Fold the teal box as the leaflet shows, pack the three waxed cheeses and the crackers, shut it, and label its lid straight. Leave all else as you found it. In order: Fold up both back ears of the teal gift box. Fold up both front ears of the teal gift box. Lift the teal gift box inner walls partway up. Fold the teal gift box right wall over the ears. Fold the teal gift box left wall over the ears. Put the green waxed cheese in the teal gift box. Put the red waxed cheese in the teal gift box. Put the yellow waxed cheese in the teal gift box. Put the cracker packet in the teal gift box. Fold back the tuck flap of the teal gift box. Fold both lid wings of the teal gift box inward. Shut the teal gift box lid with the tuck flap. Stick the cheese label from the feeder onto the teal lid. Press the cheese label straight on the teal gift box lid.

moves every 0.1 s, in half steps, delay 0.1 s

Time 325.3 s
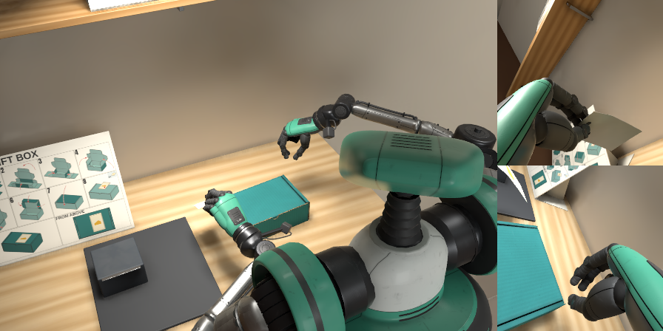C538 R522716538483598505405482527011t515534625i523559625m507559625r490541566l478539559e628680493 L470715491438540568523591466000t515459624i523448625m507448625r490457556l478458551e454723376

L594512565502498502500e573542586
L594512565e575532584
L594512565504500500500e578522581
L594514565e580514577
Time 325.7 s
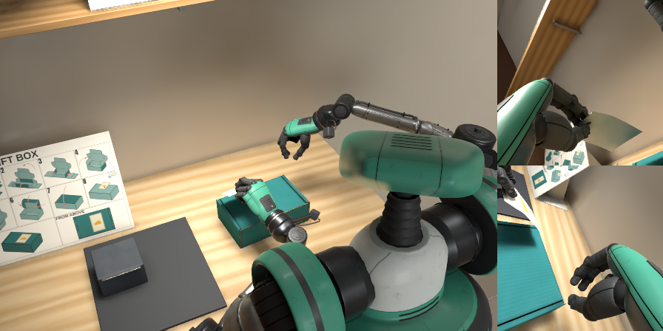C538 R522716538483598505405482527011t515534625i523559625m507559625r490541566l478539559e628680493 L489718504437539567522592468000t515459624i523448625m507448625r490457556l478458551e469733394

L592512565502500502500e582504575
L587512561502500502500e578496569
L558506539
L523502513
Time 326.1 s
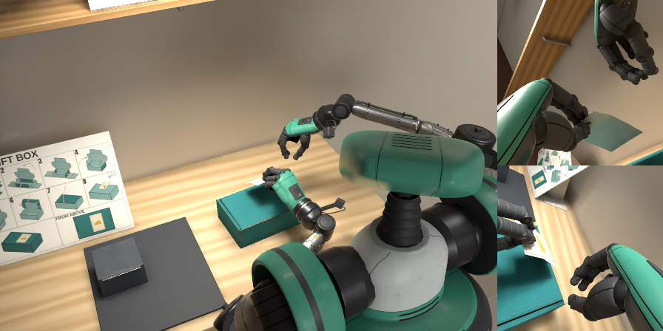C538 R522716538483598505405482527011t515534625i523559625m507559625r490541566l478539559e628680493 L508720517436536568521593470000t515459624i523448625m507448625r490457556l478458551e486734410

hold
hold
hold
hold
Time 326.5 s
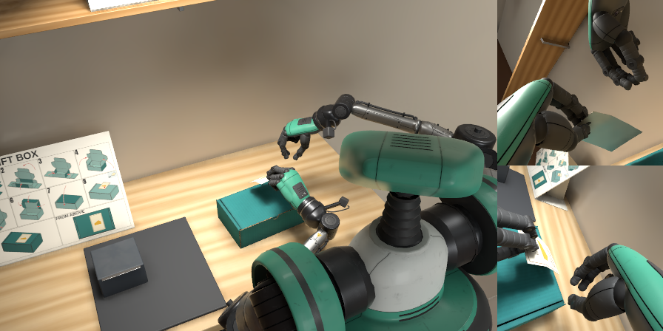C538 R522716538483598505405482527011t515534625i523559625m507559625r490541566l478539559e628680493 L509720518436537568521593470000t515459624i523448625m507448625r490457556l478458551e488734412

L500500502
L498500500
L498500500
hold
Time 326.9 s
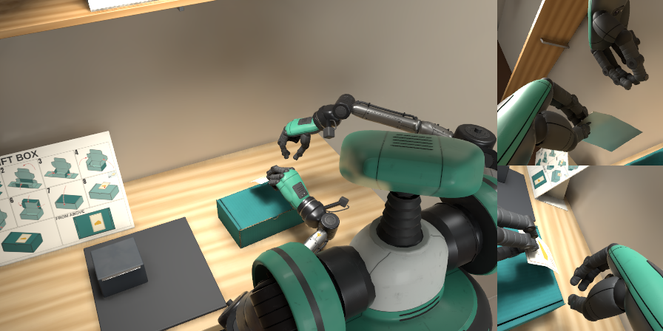C538 R522716538483598505405482527011t515534625i523559625m507559625r490541566l478539559e628680493 L509720518436537568521593470000t515459624i523448625m507448625r490457556l478458551e488734412

hold
hold
L502518498500496500500
L504538496500494500500
L506550492
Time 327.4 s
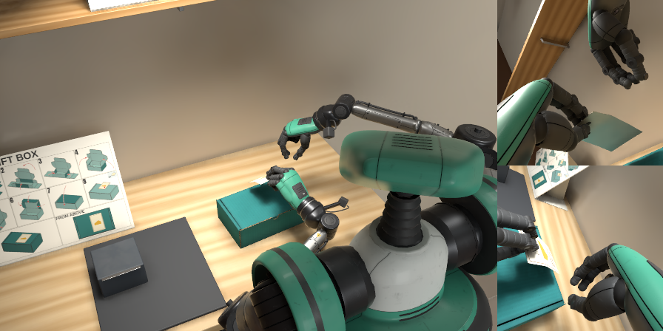C538 R522716538483598505405482527011t515534625i523559625m507559625r490541566l478539559e628680493 L509721518436537567521593470000t515459624i523448625m507448625r490457556l478458551e489734412

L507550490
L507548486
L507548484
L507548484
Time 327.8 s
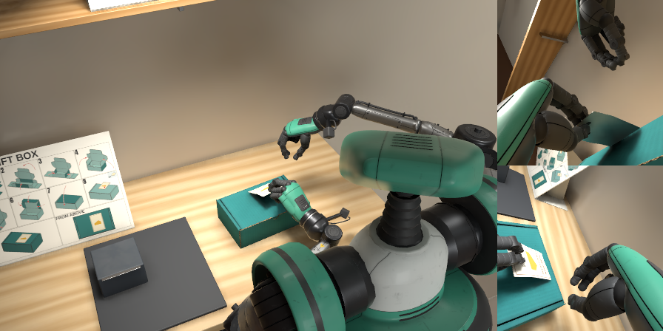C538 R522716538483598505405482527011t515534625i523559625m507559625r490541566l478539559e628680493 L510731516435536566522593470000t515459624i523448625m507448625r490457556l478458551e491736410

L507544486
L504528492
hold
hold
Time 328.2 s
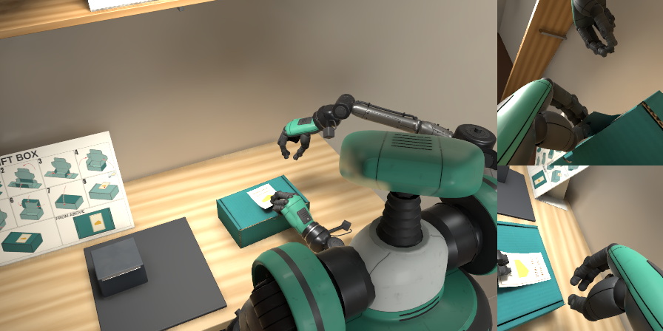C538 R522716538483598505405482527011t515534625i523559625m507559625r490541566l478539559e628680493 L512739513435536566522593470000t515459624i523448625m507448625r490457556l478458551e493737408

hold
L496478508
L493456516
L491442520e487488519
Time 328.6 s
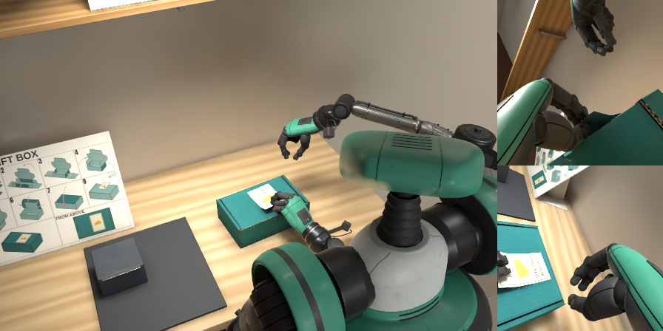C538 R522716538483598505405482527011t515534625i523559625m507559625r490541566l478539559e628680493 L511739514435537566522593470000t515459624i523448625m507448625r490457556l478458551e493737408

L491442518e487486521
L491444516
L493444512
L498454506
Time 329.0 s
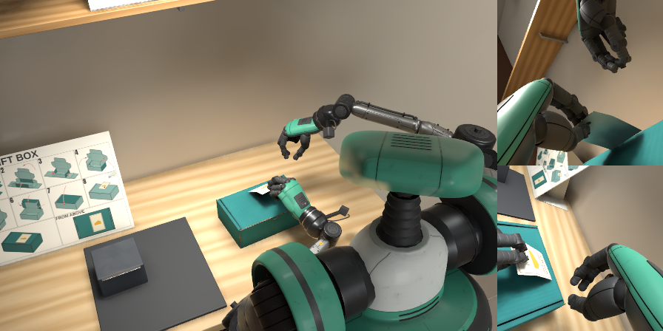C538 R522716538483598505405482527011t515534625i523559625m507559625r490541566l478539559e628680493 L509727518435537566522593470000t515459624i523448625m507448625r490457556l478458551e490734412

L500466502500502500500
L504484498500504500500
L504496496502504500500
L504510494502504500500
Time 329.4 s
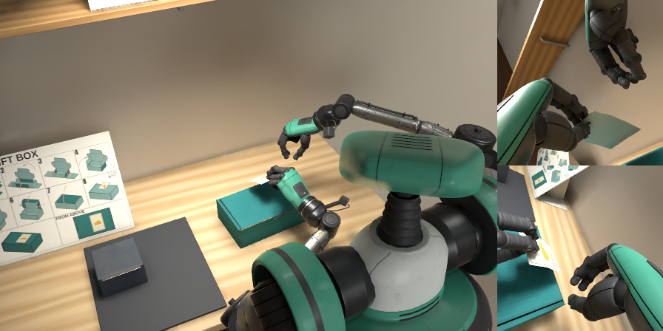C538 R522716538483598505405482527011t515534625i523559625m507559625r490541566l478539559e628680493 L509720519436537567522593470000t515459624i523448625m507448625r490457556l478458551e489734413

L504520492t502489496i499504498
L505536490500502500500
L505548488
L507556486
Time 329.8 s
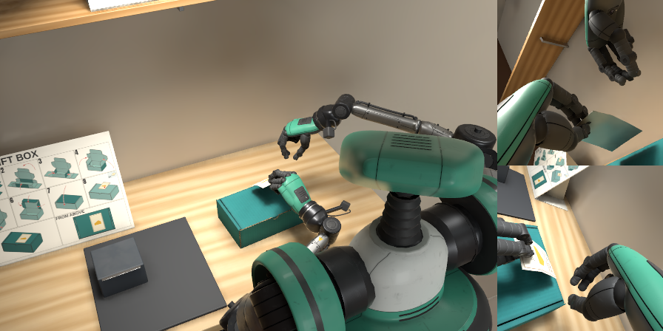C538 R522716538483598505405482527011t515534625i523559625m507559625r490541566l478539559e628680493 L510724517437536569521593470000t515459624i523448625m507448625r490457556l478458551e489735411

L509556484
L509554482
L507552484498500500500
L505534490
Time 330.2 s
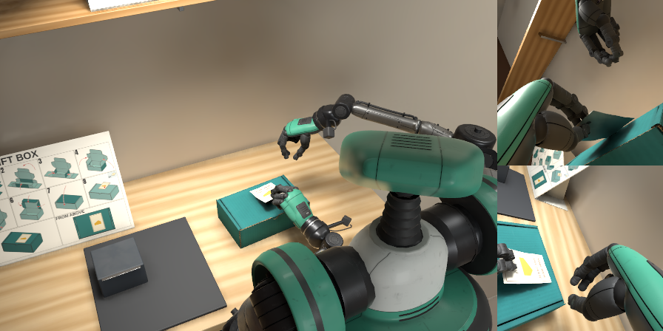C538 R522716538483598505405482527011t515534625i523559625m507559625r490541566l478539559e628680493 L512735514437536569521593470000t515459623i524447625m507448625r490457556l478458551e491737407

hold
hold
hold
R471524484500496500500e482502505
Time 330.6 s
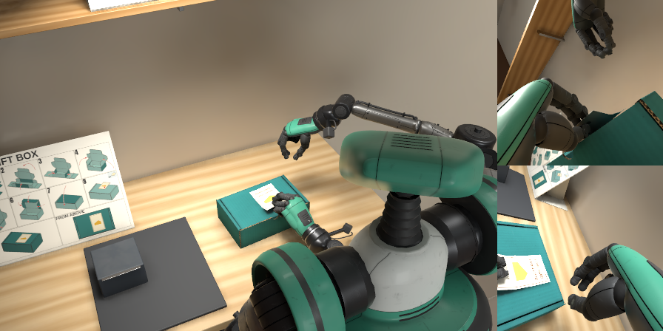C538 R522716538483598505405482527011t515534625i523559625m507559625r490541566l478539559e628680493 L513740513437537569521593469000t515459623i524447625m507448625r490457556l478458551e492738406

R442546471500494500500
R424560460500494498500 L498500500
R426558462502494500500
R432558464502494500500
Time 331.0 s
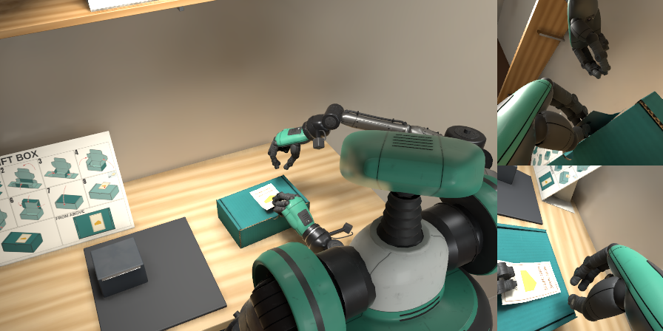C538 R513723533483599504404483524011t515534625i523559625m507559625r490541566l478539559e622682495 L513740513437537568521593469000t515459623i524447625m507448625r490457556l478458551e492737406

R442558469500494500500
R461554476
R483550485
R496540494e498510498
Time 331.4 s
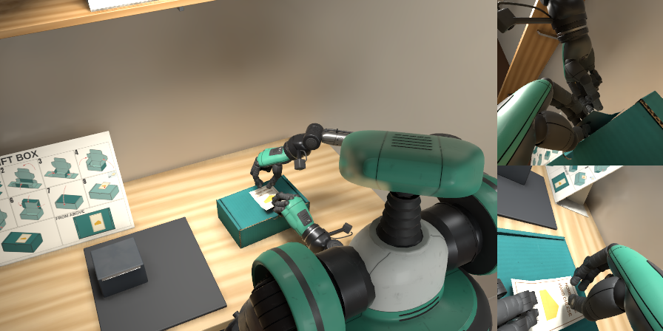C538 R501735527484599503404483520011t515534625i523559625m507559625r490541566l478539559e612688495 L512740513437537568521593469000t515459623i524447625m507448625r490457556l478458551e492737406

R500528498
R500512500
hold
R500510500
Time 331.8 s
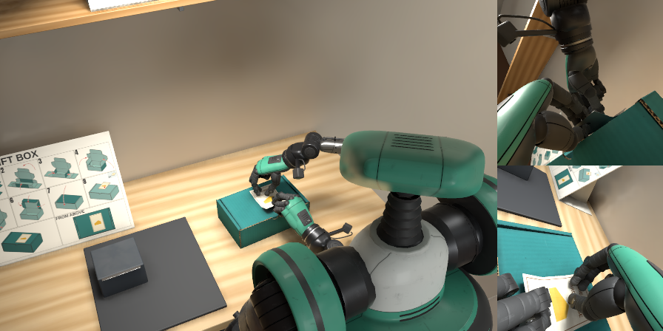C538 R500740526483598504404483520009t515535624i523559625m507559625r490541566l478539559e612689495 L512740513437537568521593469000t515459624i523448624m507448625r490457556l478458551e492737406

hold
R500510502
R493510516t500498500
R484508529
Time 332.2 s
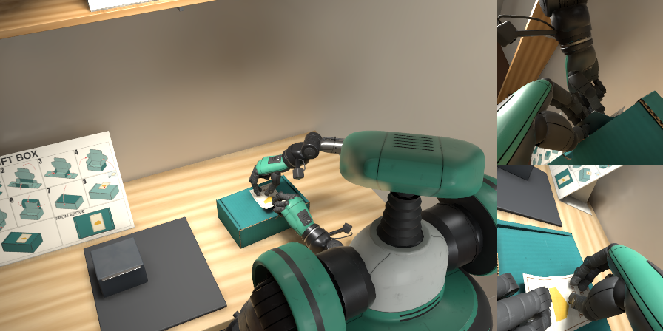C538 R500740526483599504404483520009t515535624i523559625m507559625r490541566l478539559e612689495 L512740513437537568521593469000t515459624i523448624m507447625r490457556l478458551e492737406

R482508533
R489506525t498497501
R502508502
R515508477
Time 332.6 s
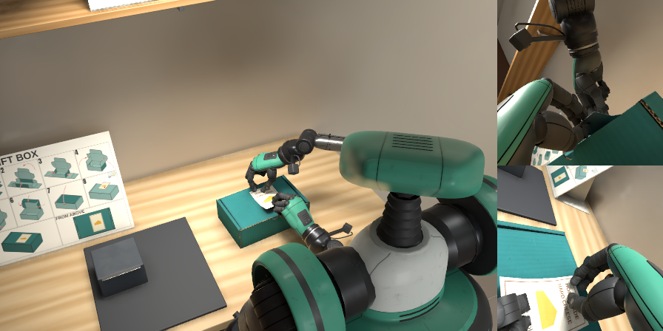C538 R497740531483599503404483520010t517535624i523559625m507559625r490541566l478539559e607690495 L513740513437537569521593469000t515459624i523448624m507448625r490457556l478458551e492737406

R522508461t497497501
R524508457t499494501
R516506471t500493502
Rt502492502 Li500503500
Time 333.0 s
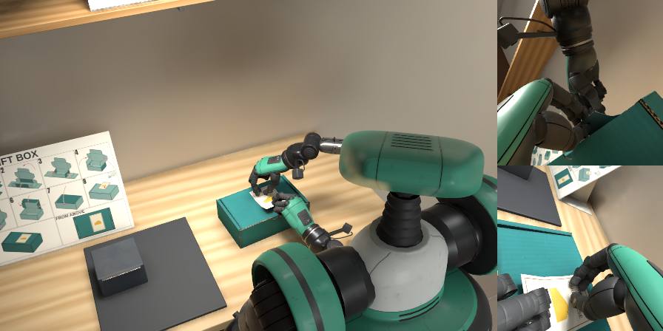C538 R500740525483598504404482520007t512538623i523559625m507559625r490541566l478539559e613690495 L513740513437537568521593469000t515459624i523448624m507448625r490457556l478458551e491738406

Rt503492502
R502508498t503492502
Rt504492502 Lt501492497i499502499m499506497
Rt504492502 L500496500t500497499i500501499m500502499
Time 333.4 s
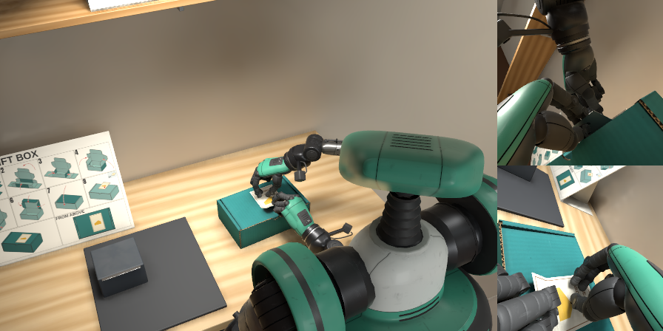C538 R501740524483598504404482520008t513536624i523559625m507559625r490541566l478539559e614690495 L513740513437537568521593469000t515459624i524449625m507447625r490457556l478458551e492738406

L500492502t500501500i500499500m500499500
Rt504491502 L498490502t500501500i500498500
L500492502t500502500i500497500m500498500
Rt504491503 L500494498t500502500i500497500m500497500
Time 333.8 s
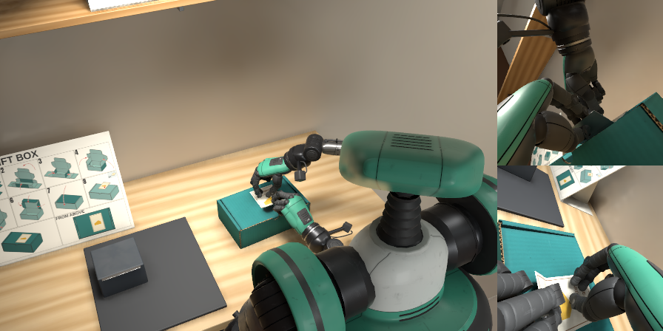C538 R501740524483598504404482520009t514535624i523559625m507559625r490541566l478539559e614690494 L512739513437537568521593469000t515461624i524448625m507446625r490457556l478458551e491737407

L502496496t500505500i500493501m500493500r500501501l500501501
L502498496t500507500i500493501m500493500r500503503l500502504
L504498496t499506499i500494500r500502506l500501503
L504498494t500505500l501502503e496498502
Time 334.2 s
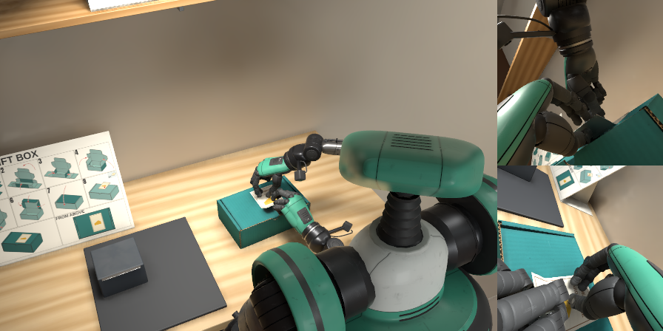C538 R501740524483598504404482520010t515535625i523559625m507559625r490541566l478539559e614690495 L512738513437537568521593469012t515468624i524441626m507440625r490459557l478460553e491737406

Rt503492501 L507500490t500504500r500500503l501501504
R504512498500500500500 L507502490r500500502
Rt501493501 L509504490r500500502l500499503
Rt500494501 Lt499503500r500500502l500500502
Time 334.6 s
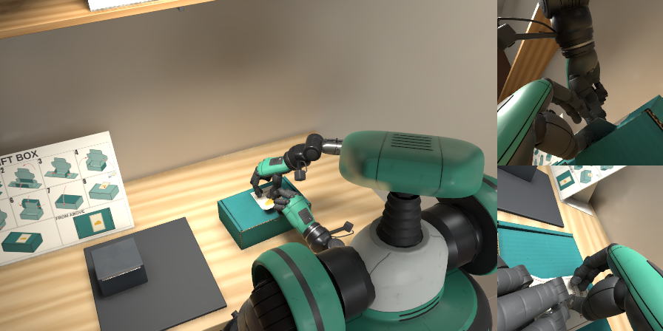C538 R501740524483598504404482520012t517532625i523559625m507559625r490541566l478539559e614690495 L513737512437537568521593469017t516470624i524438625m507438625r490460563l479461558e491737406

Lr500500502
Rt498495501 L504502496r500500502
Rt498496501
Rt497496500
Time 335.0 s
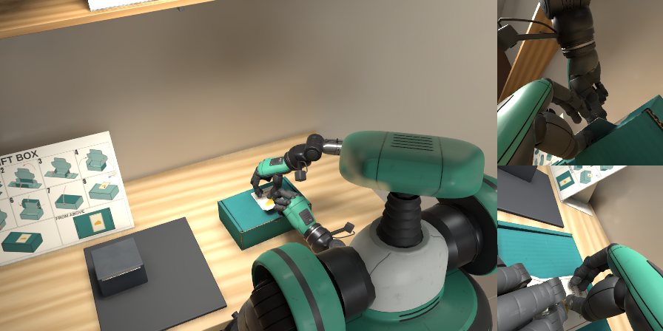C538 R501740524483598504404482520013t518532625i523559625m507559625r490541566l478539559e614690494 L513737511437537568521593469017t515470624i524438625m507438625r490460566l478461560e491737406

Rt497497500 L504504496
Rt497497500 L504504496t499503501
Rt496497501 L504504494
Rt496498501 Lt498504501
L504502496
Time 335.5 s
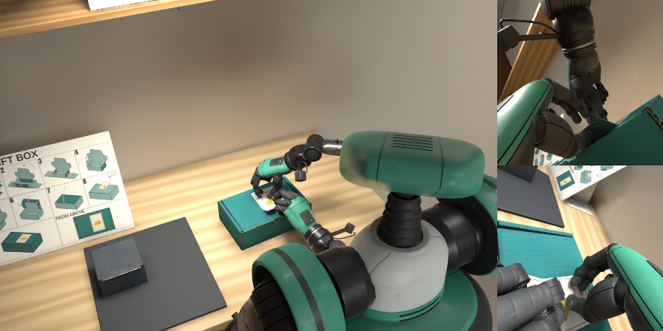C538 R501740523483598504404482520012t517532625i523559625m507559625r490541566l478539559e614690494 L514738510437537568521593469017t516469624i524438625m507438625r490460566l479461560e491738406

R502510502
Rt495498500
Rt495498500
Rt495499500
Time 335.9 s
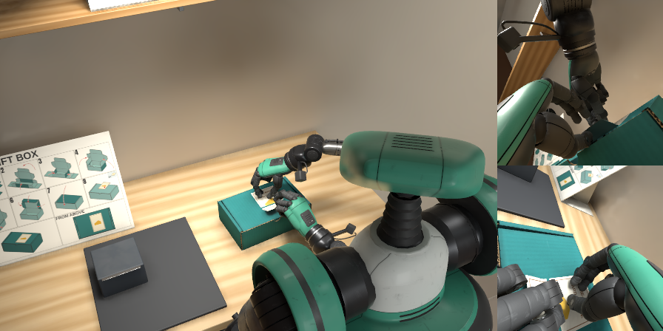C538 R501740523483598504404482520012t516533625i523559625m507559625r490541566l478539559e614690494 L514737510437537568521593469017t514470624i524438625m507438625r490460566l479461560e491738406

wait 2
L500504500t500504500
L502504498
Rt497499500 Lt501504500
hold
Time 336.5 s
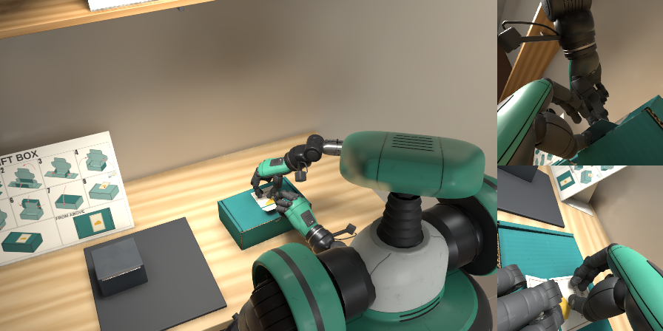C538 R501740523483598504404482520011t514534624i523559625m507559625r490541566l478539559e614690494 L515738510437537568521593469016t514469624i524438625m507438625r490460566l479461560e491738405

L500502500
hold
Lt501503501
hold
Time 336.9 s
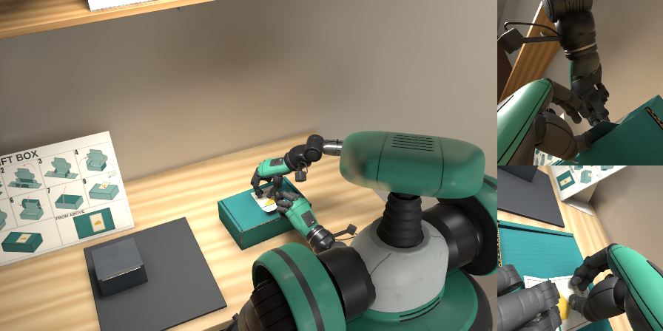C538 R501740523483598504404482520010t514534624i523559625m507559625r490541566l478539559e614690494 L515738509437537568521593469018t515471624i524438625m507438625r490460566l479461560e491738405

hold
Rt498498501 L500502500t501502501
Rt499498501 L502502498
L502502498
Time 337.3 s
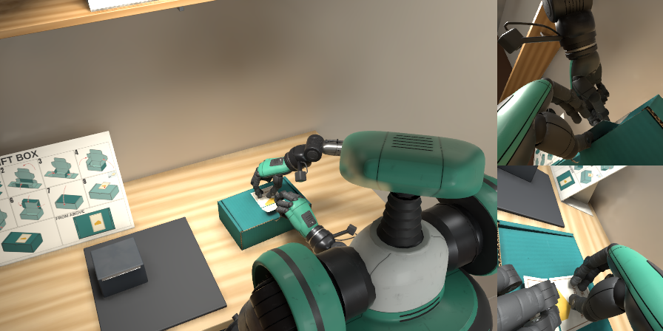C538 R501740523483598504404482520010t514534624i523559625m507559625r490541566l478539559e614690494 L515738509437537568521593469018t515471625i524438625m507438625r490460566l479461560e491738405

hold
Lt500502500
hold
Rt499498500
hold
Rt500498500 L500500500t499502500
Rt500498501 L502500498
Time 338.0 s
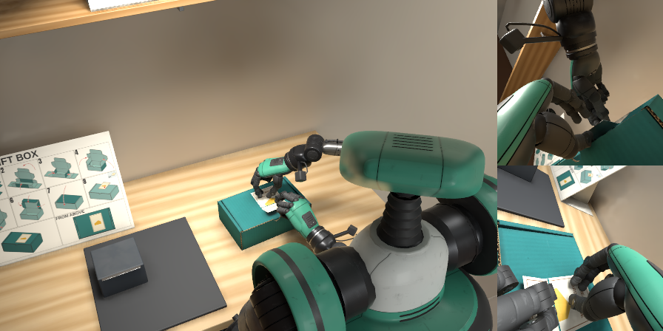C538 R501740523483598504404482520010t514534624i523559625m507559625r490541566l478539559e614690494 L515738509437537568521593469017t516470624i524438625m507438625r490460566l479461560e491738405

hold
L500502498
hold
hold
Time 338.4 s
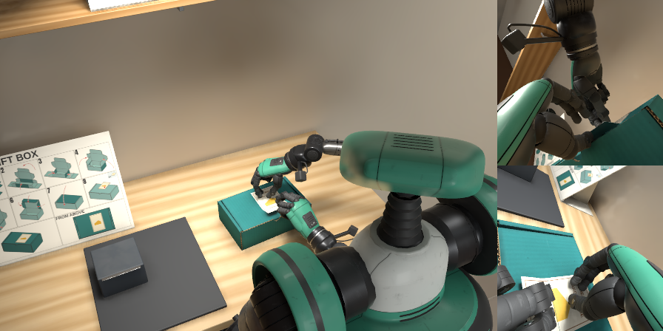C538 R501740523483598504404482520010t515535625i523559625m507559625r490541566l478539559e614690494 L516738508437537568521593469017t515470624i524438625m507438625r490460566l479461560e491738405

Rt500497500 Lt500502501
hold
L502498498
R502508496 L511490489
R504508494 L523480475t500501500
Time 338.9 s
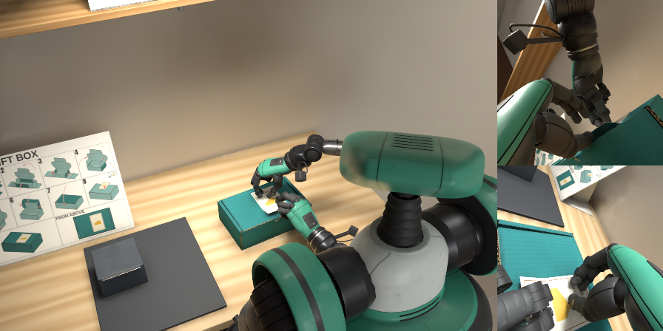C538 R501740524483598504404482520010t515534624i523559625m507559625r490541566l478539559e614690494 L516738508437537568521593469018t515471625i524438625m507438625r490460566l479461560e491738404

R506508492t500497501 L541470456t500498500
R507508488 L551466443t500497500
R509508482e512494501 L538476458
R513508477t502494502 L515490483
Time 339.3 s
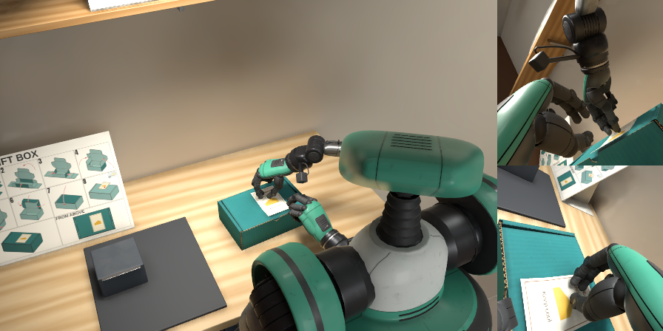C538 R502740522482598504404482520008t513536623i523559625m507559625r490541566l478539559e615690494 L524732499437537569521593469017t515469625i524438625m507438625r490460566l479461560e493740402

R515508475500502498500
R516508471t503493502
R518508469t503493502
R518508467498500500500t503492502
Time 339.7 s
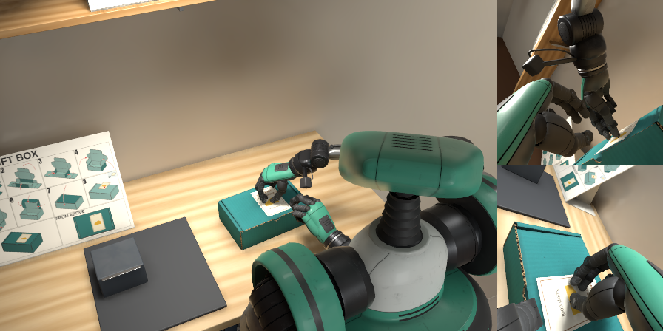C538 R505740517483598505404482521008t514536624i523559625m507559625r490541566l478539559e619689494 L525731498437537568521593469016t515469625i524438625m507438625r490460566l479461560e494741401

R518508467t503492502
R516508469
R511508481t502492502
Rt502492502
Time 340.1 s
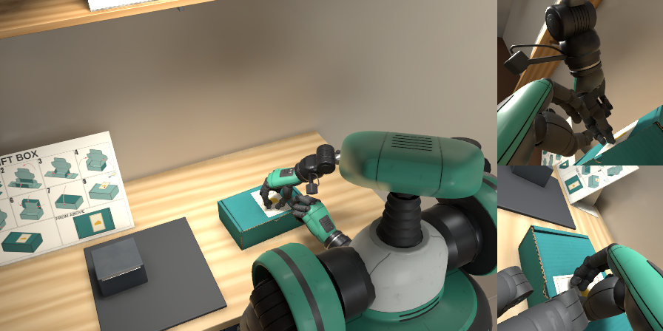C538 R508740511482598505404482521009t515535624i523559625m507559625r490541566l478539559e623689493 L525731498437537568521593469016t515469625i524438625m507438625r490460566l479461560e494741401

hold
hold
R495508514t502492502
R486506531
R479508545
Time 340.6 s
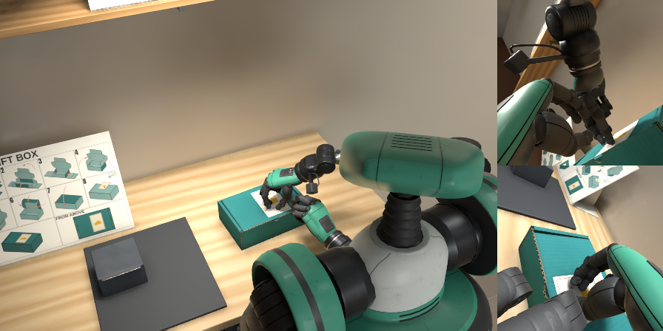C538 R507740512482598504404482521013t519531625i523559625m507559625r490541566l478539559e623689493 L525731498437537568521593469016t515469625i524438625m507438625r490460566l479461560e494741401

R479510549t496497500
R479510547t494499500
R481510547t493501499
R481510545t492502499
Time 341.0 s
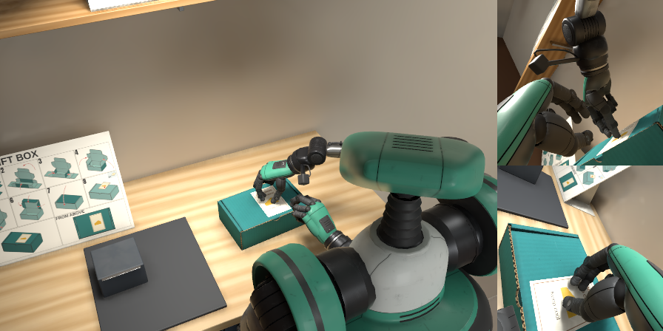C538 R503740520483598503404483521016t520528626i523559625m507559625r490541566l478539559e617689494 L525731498437537568521593469016t515469625i524438625m507438625r490460566l479461560e494741401

R484510543t492503499e470498502
R484508539t493503499
R484508537t494502499
R486510531t495502500
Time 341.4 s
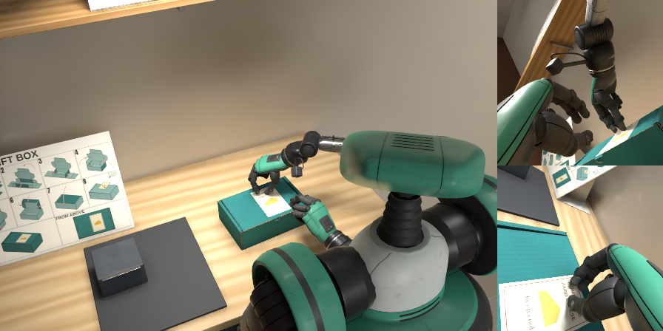C538 R499740528483598504404483521012t515533624i523559625m507559625r490541566l478539559e611689495 L525731498437537568521593469016t515469625i524438625m507438625r490460566l479461560e494740401

R491510526t496501500
R495508516
hold
Rt498498500
